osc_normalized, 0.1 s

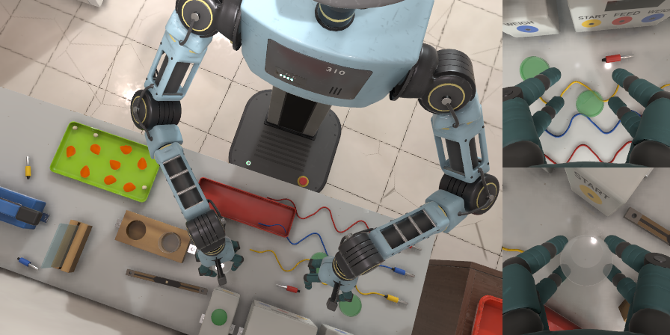R 534 -62 61, 30 21 -93, 58 -81 0, 37, tips 19 -26 131, 19 27 131, -19 28 131, -19 -26 131. L 499 193 116, 37 -4 -93, -9 -100 0, 53, tips 18 35 131, 19 -34 131, -19 -34 131, -19 35 131. Base. Camera 481 -14 1136, -19 -5 -98, -32 95 1

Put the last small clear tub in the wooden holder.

[0.000, 0.000, 0.019, 0.000, 0.000, 0.000, 0.61, 0.000, 0.000, 0.000, 0.000, 0.000, 0.000, 0.000, 0.000, 0.000, 0.000, 0.000, 0.000, 0.000, 0.000, 0.000, 0.000, 0.000, 0.000, 0.04, 0.000, 0.000, 0.000, 0.000, 0.000, 0.000, 0.000, 0.000, 0.000, 0.000, 0.000, 0.000, 0.000, 0.000, 0.000]
